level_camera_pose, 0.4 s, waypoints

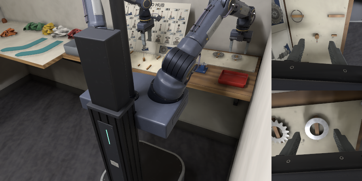R 557 604 1166, 0 100 0, 86 0 -51, 72. L 20 513 1214, 0 100 0, -59 1 -81, 52. Base. Camera 1501, -5 58 81, 100 9 0
R639651541500600500586500449072 L505628554500600500441501419052 B500500500

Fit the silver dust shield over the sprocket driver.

L493631559500600500490500401052
